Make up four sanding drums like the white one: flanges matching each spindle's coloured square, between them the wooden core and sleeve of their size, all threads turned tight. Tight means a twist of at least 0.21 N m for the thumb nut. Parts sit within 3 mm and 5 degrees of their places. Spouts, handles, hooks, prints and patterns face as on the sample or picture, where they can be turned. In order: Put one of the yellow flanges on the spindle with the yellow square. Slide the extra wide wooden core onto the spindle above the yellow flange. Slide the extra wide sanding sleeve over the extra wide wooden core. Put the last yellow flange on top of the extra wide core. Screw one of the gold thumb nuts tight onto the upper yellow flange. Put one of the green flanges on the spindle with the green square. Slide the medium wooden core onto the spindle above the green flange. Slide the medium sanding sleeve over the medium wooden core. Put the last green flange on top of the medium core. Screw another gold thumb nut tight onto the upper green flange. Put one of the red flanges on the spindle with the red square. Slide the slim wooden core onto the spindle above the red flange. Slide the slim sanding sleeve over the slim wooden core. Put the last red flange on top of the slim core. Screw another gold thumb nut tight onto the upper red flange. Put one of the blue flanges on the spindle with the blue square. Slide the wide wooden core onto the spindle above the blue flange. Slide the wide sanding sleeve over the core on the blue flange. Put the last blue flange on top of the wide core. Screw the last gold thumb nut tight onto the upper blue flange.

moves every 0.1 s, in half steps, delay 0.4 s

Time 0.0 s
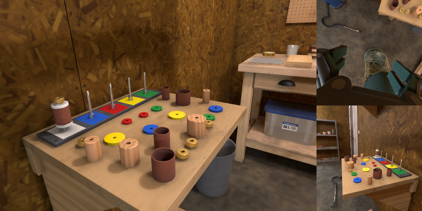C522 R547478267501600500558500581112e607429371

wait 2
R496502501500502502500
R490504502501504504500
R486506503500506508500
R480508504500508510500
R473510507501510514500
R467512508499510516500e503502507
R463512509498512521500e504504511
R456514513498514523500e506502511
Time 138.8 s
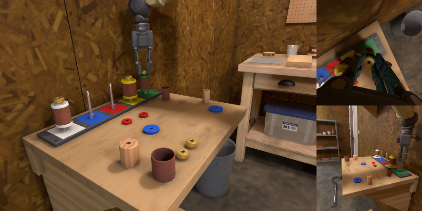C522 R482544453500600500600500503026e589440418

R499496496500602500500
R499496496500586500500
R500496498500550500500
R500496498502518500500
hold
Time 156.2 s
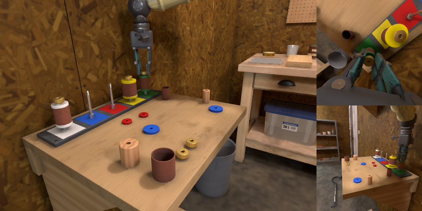C522 R482544453500600500401500510026e599460436

R498500500500606500500e491482487
R498500500500606500500
R498500500500608500500
R500500500500608500500e490478482
R500500500500610500500
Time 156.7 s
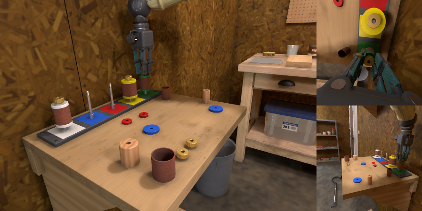C522 R482544453500600500438500578026e597456433

R500500500500612500500e488476480
R500498500500610500500
R500498500500610500500
R500498500500612500500e482474473
R500498500500612500500
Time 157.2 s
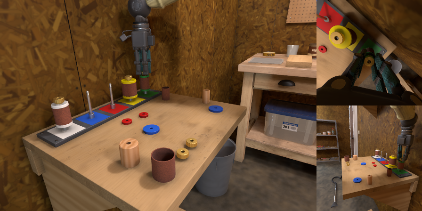C522 R482544453500600500534500594026e595450428

R500498500500612500500e480474469
R500498500500602500500
R500498500500588500500
R500498500502570500500e486482478
R500498500502552500500
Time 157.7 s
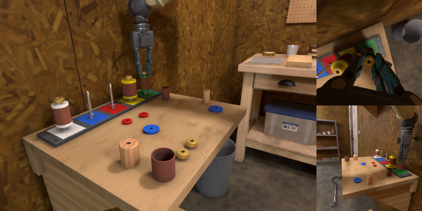C522 R482544453500600499596500529026e591443422

R500498500500542500500
R500498500500540500500
R500498500500540500500
R500498500500540500500
R502498500500540500500
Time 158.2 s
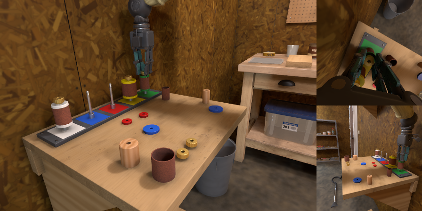C522 R482544453500600500589500454026e586438415

R502498500502542500500e491492485
R502498500502542500500
R502498500500542500500
R502498500500542500500
R502498500500542500500
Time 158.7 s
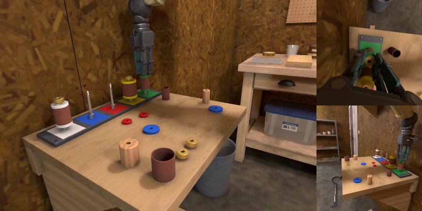C522 R482544453500600499567500425026e584435411

R502498500500538500500
R502498498500530500500
R502498500500516498500
R502498500502506498500
hold
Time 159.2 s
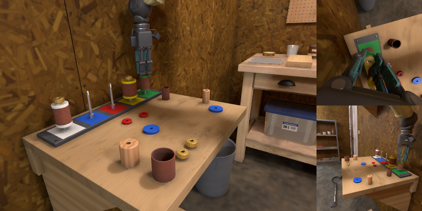C522 R482544453500600500536500407026e581433407

R502498500500500500490
hold
hold
hold
hold
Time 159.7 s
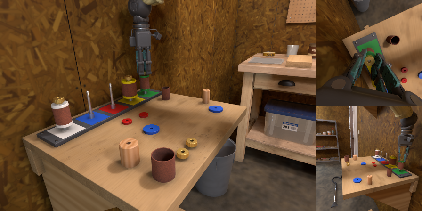C522 R482544453500600500525500403025e579433405

R504498497500540500500e493494487
R504498497500574500500
R504498497500562500500
R501498496502532498500e480492473
R504498497500514498500
hold
R504498497
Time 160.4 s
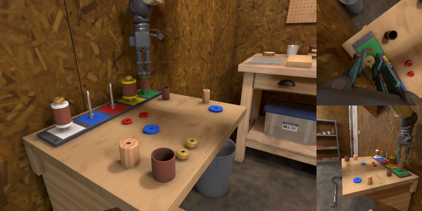C522 R482544453499600499499499400026e578431402

hold
R504498497500500500510
hold
hold
hold
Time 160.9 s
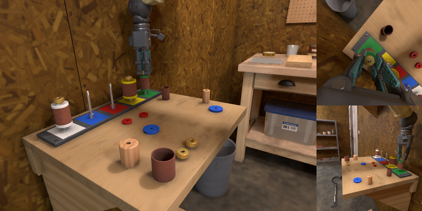C522 R482544453500600500484500401025e576431399

R498500498500492500500
R500500498500454500500
R502498500502414500500
R500498502502394500500
R500500500500390500500e532522549
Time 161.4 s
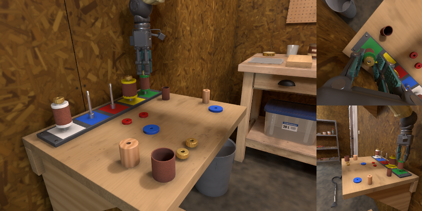C522 R483544453500600500484500401035e576430399

R500500500500390498500
R500498500500390500500e530526547
R498498498500388500500
R498500500500398500500e524526538
R498498500500436500500
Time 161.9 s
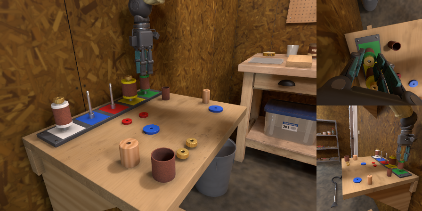C522 R482544453500600500555500416035e581433407

R500498500500476500500
hold
R501498496500502500482
hold
hold
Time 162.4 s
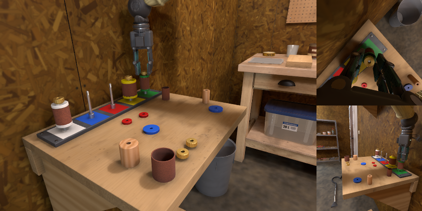C522 R482544454500600500599500489035e587439417

hold
R500498500500506500500
R500498498500540500500
R500498500500576500500e485482474
R502498500502594500500
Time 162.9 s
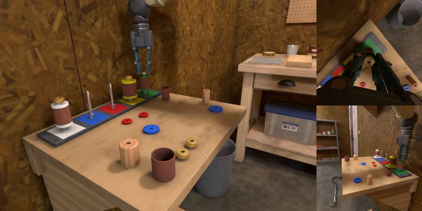C522 R482544453500600500600500491026e588439417

R502498500502594500500e479480467
R502498500502568500500
R502498500500534500500
R502498500500514500500
hold
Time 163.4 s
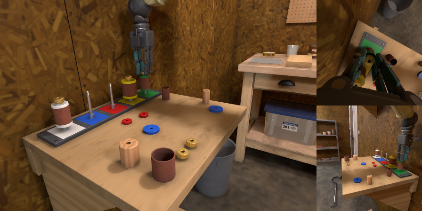C522 R482544453500600499586500448026e585436413

hold
R502498500500500500514
hold
hold
hold
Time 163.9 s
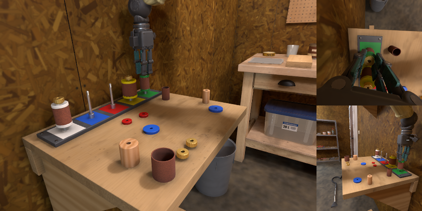C522 R482544453500600500564500423025e583434409

R500498498
R500484498
R502464498
R500440492500496500500
R499426482502490500500
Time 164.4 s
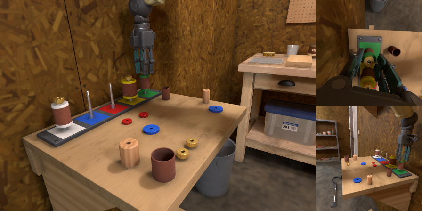C522 R482544453500600500564500423039e583434410

R492438457502482500500e515468481
R486466429500476500500e508474480
R482500410500472500500e498480478
R480524400500468500506e489486476
R482540396500464498500e481494477
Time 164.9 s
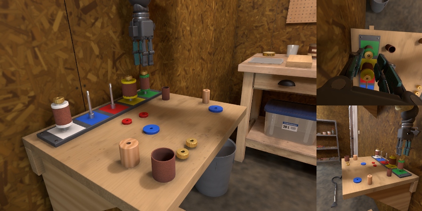C522 R482533452500600500567500425039e585429407

R482546400500464498500e478502482
R481554404500464500500
R482560408498462500500
R482564410498462500500
R483564414500466500500e467520486
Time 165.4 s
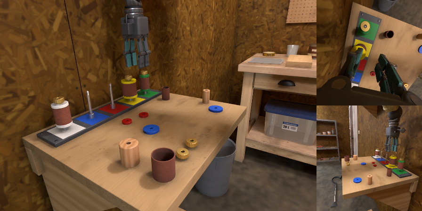C522 R478534429500600500584500446045e584424401

R486566417500468500500e465524487
R488564427500470500500e467526488
R490550447498474502500e476522492
R493530467498480502500e485516497
R499514484500488500500e494510501
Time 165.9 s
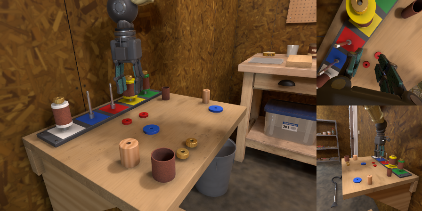C522 R473550404501600500597500478045e575428396

R499502494500496500500e498504502
hold
hold
hold
hold
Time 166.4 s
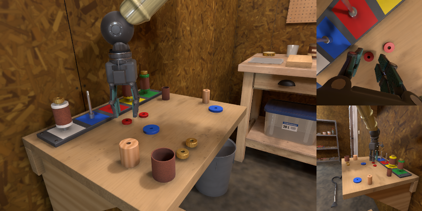C522 R471562392500600500600500499045e569433394

R500500500
R500502500
hold
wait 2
R502512498
R502526498
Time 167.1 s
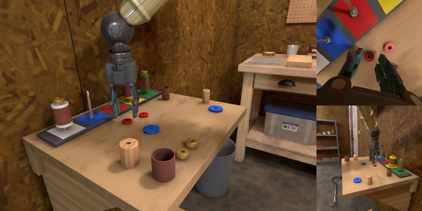C522 R471562391500600500600500499045e569433394

R500530500
R500524500
R502514500
hold
hold
R500498500500500500476
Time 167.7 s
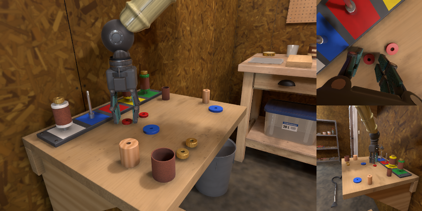C522 R471567391500600500600500499045e568435394

hold
hold
hold
R500500498
hold
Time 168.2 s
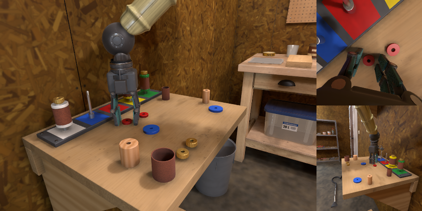C522 R471568392500600500600500499041e567436394

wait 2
R500486500
R500470500
R494448509500496500500e518484509
R488434521500490500500e522488516
R478426535500482500500e520494520
R470426547500474500500e516504521
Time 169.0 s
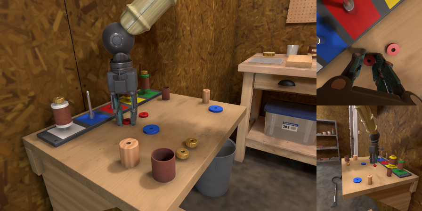C522 R471567391500600500600500499030e567435393

R464428558500470500500e509514525
R461436561500466500500e500522522
R459450563502468500500e492530520
R463468560502470500500e485536515
R470486547500478500500
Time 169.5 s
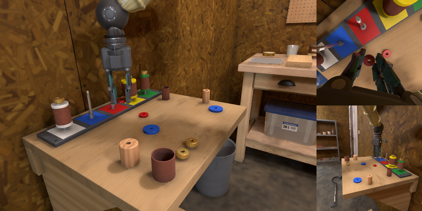C522 R467550399500600500599500512030e572433397

R481502530500486500500
R491504514502492502500
hold
hold
hold
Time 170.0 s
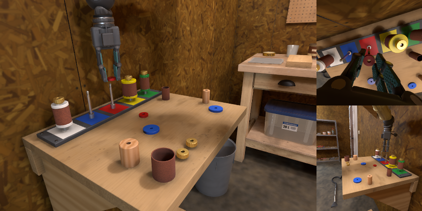C522 R457539413501600500593500537030e570441402

hold
hold
R500508498
R499516496
R499522496
R500526498
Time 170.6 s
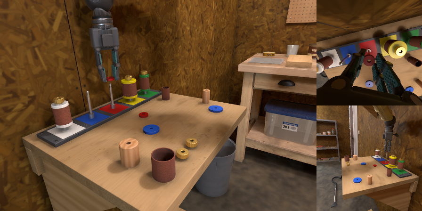C522 R455540416500600500591500541030e569442403

R500538500
R500554500
R500566500e487532509
R498566500
R500552500
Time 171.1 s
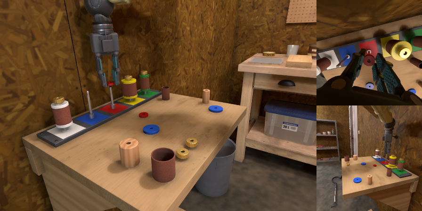C522 R455544416500600500591500541030e568444403

R500530498
R502512498
hold
R500500500
hold
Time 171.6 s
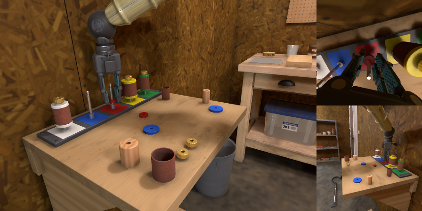C522 R455560416500600500591500541030e564451404

R500500500500500500511
hold
hold
hold
R500496498
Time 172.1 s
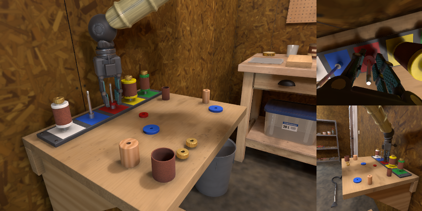C522 R455561416500600500591500541030e564452404

R500484498
R500466498
R502438498
R506418499e523464502
R525410501e541452510
R550418505
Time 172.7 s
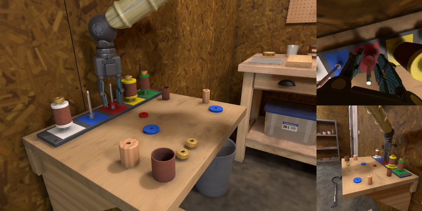C522 R455561416500600500591500541041e564452404

R575438508
R594456510
R604476512e593452539
R609488513e594462543
R611500513e593468539
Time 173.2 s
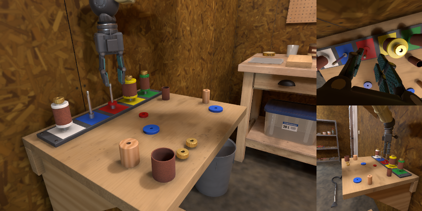C522 R460541417500600500591500541041e573440405

R608504511e590472535
R608512511e588480534
R606518512e585484530
R606526512e583490529
R606530512e583494529
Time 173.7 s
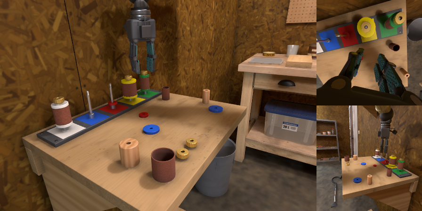C522 R487535420499600500591501541041e598427415

R604534512e578498525
R600538511e572500523
R592542511e563504520
R582544511e552506516
R560536507e535506512
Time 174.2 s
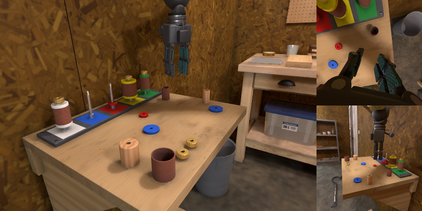C522 R513539423499600500591501541041e622423423

R537524503
R516510499
hold
hold
R500500500
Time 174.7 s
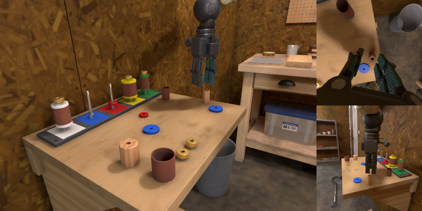C522 R538550427499600500591501541041e638424428

hold
hold
R500508498
R498522498
R498536498
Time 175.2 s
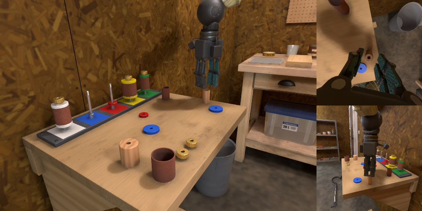C522 R541552427500600500591500541041e639424428

R498542500e482518510
R500536500
R502524498
R502510498
R500502498
